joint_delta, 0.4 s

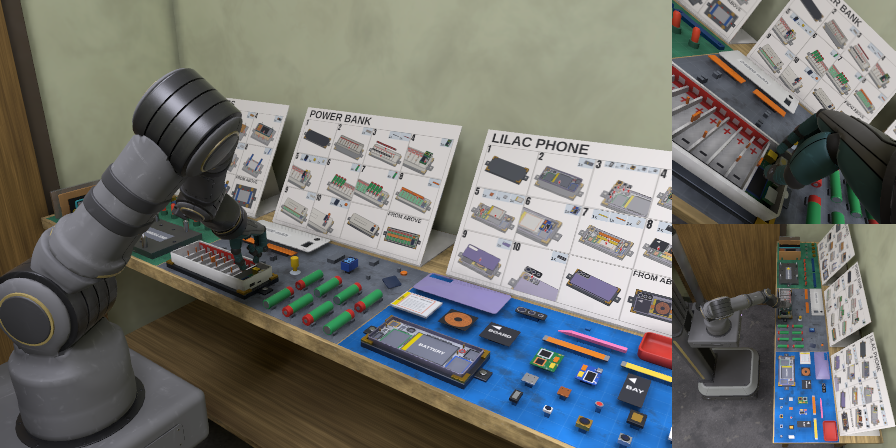R joints 63 40 84 135 -110 38 104, 458 108 49, 10 15 -98, 99 -4 9, 11, tips 13 23 105, 12 55 105, 6 37 62. Torso joints 489. Base. Camera -184 -594 494, 74 57 -37, 60 -80 -2

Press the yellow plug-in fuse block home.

R475519466502454509530501t500500500i500500500m500500499
